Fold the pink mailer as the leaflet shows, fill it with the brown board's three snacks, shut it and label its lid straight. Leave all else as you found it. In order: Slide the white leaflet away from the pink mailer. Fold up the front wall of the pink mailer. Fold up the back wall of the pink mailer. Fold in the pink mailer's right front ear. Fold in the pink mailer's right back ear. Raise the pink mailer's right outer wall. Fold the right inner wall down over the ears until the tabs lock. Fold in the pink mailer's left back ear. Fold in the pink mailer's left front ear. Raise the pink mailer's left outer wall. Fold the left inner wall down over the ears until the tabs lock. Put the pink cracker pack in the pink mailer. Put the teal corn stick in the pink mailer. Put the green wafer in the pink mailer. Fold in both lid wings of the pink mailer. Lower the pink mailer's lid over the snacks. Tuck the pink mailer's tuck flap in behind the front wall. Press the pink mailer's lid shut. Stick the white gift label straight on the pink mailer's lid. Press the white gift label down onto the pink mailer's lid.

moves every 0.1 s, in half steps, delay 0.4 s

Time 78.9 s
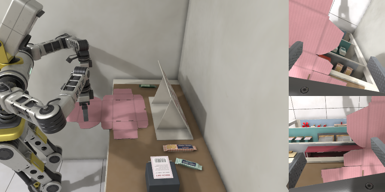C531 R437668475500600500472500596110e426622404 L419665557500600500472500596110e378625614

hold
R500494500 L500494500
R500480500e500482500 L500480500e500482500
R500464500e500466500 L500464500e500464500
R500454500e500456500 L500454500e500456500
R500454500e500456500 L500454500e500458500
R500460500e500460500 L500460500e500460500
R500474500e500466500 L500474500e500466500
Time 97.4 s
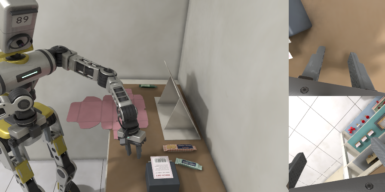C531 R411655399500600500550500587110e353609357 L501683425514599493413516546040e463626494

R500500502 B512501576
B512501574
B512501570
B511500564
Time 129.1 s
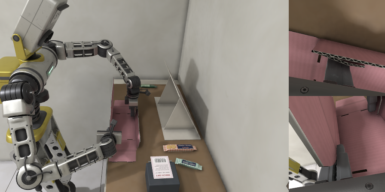C531 R468684466492534594600504507003e408672384 L494695511500600500508500400000e450614562

L468486528
L463484548496504500500
L455482562482524501500
L442480569466540502500
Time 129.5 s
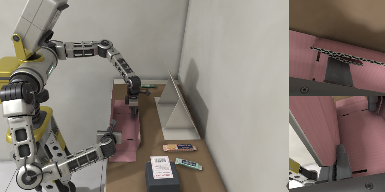C531 R468684466492534594600504507003e408672384 L493694511500600500508500400000e450614561

L432482576456528502500
L424486576452510505500
L424494564450502507500
L429502548450500507500
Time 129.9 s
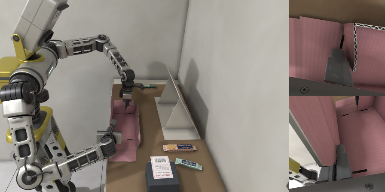C531 R468684466491534594600504508003e408672384 L484691522499600491496491400000e443611576

L440506527454500505500
L453504509460500506500
L476502501476500503500
L492502502492500502500
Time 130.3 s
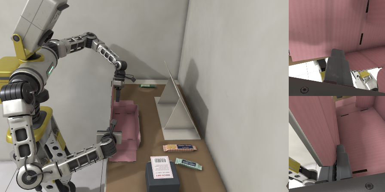C531 R468684466491535593600504508003e408672384 L468688537495589456489455411000e419616601

L500502500
hold
hold
hold
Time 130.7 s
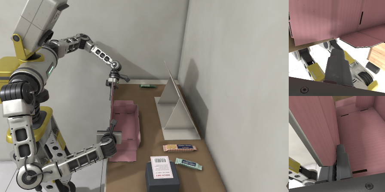C531 R468684466491535593600504508003e408672384 L460689539493576436490435425000e405621608

L500500500
L498500498
hold
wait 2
L495502488492478500500
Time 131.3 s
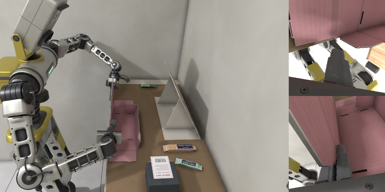C531 R468684466491534593600504508003e408672384 L460689539492576436491435425000e405621608

L489504475484460501500
L494504460488470501500
L509502450
L520502463498502504500e541502486
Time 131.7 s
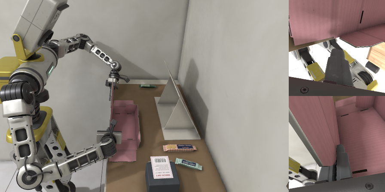C531 R468684466491534593600504508003e408672384 L460689539494576435492435425000e405621608

L529504488498508508500e547500483
L536506498499514514500e553508477
L540508494501518518500e568512466
L541504482509522525500
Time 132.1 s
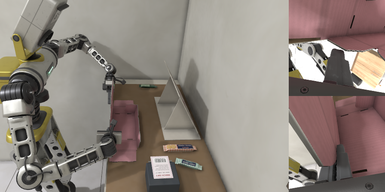C531 R468684466491534594600504508003e408672384 L459690530504571430505429429000e402622609

L536502470520526531500
L528500458530524534500
L523500451538522532500
L517504449539514524500
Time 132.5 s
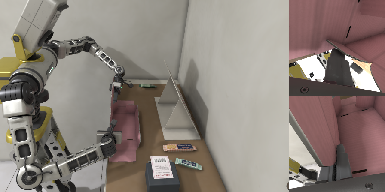C531 R468684466492535593600504507003e408672384 L467691529488571430506430429000e415624603

L511508449537506514500
L494506456538502508500
L478500463536500504500
L472496470530500502500
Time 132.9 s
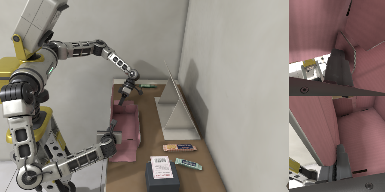C531 R468684466492534594600504507003e408672384 L473691520460578452507450413000e436622585

L473496476520500501500
L483498487510500501500
L496496498
L515478513
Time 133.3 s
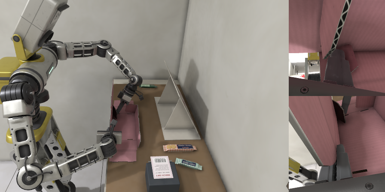C531 R468684466491534594600504508003e408672384 L471691511455586475508476403000e446618571

L532460530500500498500
L531454560505500490500
L519460589509498482500e467450556
L508476607511498477500
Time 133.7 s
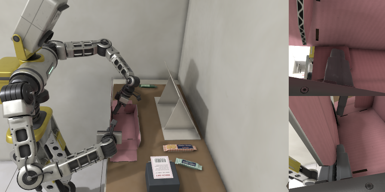C531 R468684466491534593600504509003e408672384 L468690509454587481508483402000e448615567

L504494612511498475500
L502506614511498475500
L500514612512498473500
L500522610514498473500
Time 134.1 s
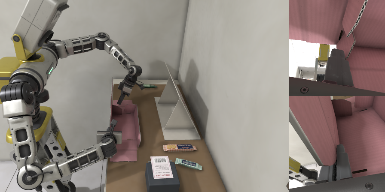C531 R468684466491534593600504508003e408672384 L474681524463592485507486401000e444608574

L502532608513498475500
L505550596511498477500e443528547
L506560580509498480500
L503540546505498488500
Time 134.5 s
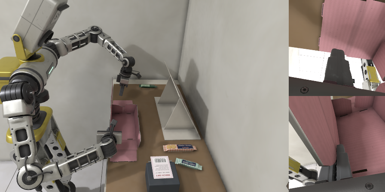C531 R468684466491534593600504508003e408672384 L474683549483598492507493400000e430603591

L501514514
hold
L500500500
L500502500500500500540
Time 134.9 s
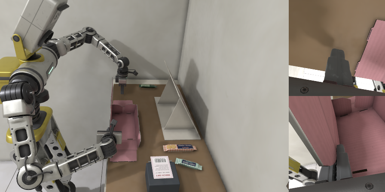C531 R468684466491535593600504508003e408672384 L475693568499600500508500400000e419608601

L496510500500500500540
L492518498500498500540
L494520494500498500532
L499516490
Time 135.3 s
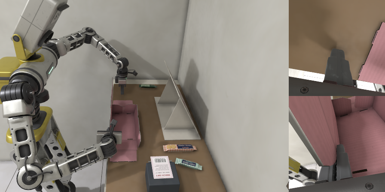C531 R468684466491535593600504508003e408672384 L475694568500600500508500400000e418609602

L501510486
L503504486
L501502486
L501500488
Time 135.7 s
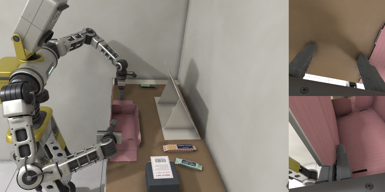C531 R468684466491535593600504508003e408672384 L473697568500600500509500400072e418610602

L500498492
L502492492
L502480492490500499500
L505472490478500499500
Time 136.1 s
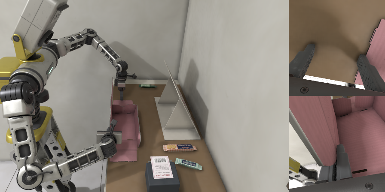C531 R468684466491535593600504508003e408672384 L474698565500600500509500400072e420610600

L505472486470500498500
L507472482468500498500
L507466474464502496500
L510462468462500496500
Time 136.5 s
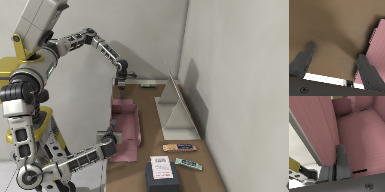C531 R468684466491535593600504508003e408672384 L474695565501600496509496400071e419610601

L510462463464500496500
L512462457466500496500
L513466449466500496500
L513472443466500496500
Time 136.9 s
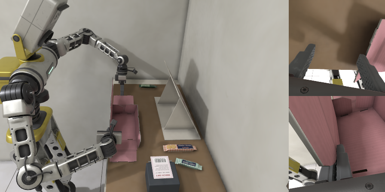C531 R468684466491535593600503508003e408672384 L475688561502596472508472404072e413611604

L515478439470500498500
L518480437472500498500
L516486433474502501500e527506487
L510492430476504503500e533510482
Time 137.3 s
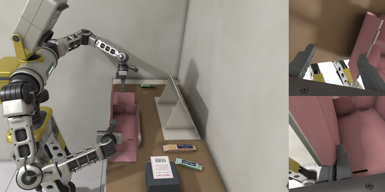C531 R468684466492534594600503507003e408672384 L477681551504586449507449414072e411613606

L508498432480506505500
L506504436486508507500
L505512442489510509500
L505518452491510510500
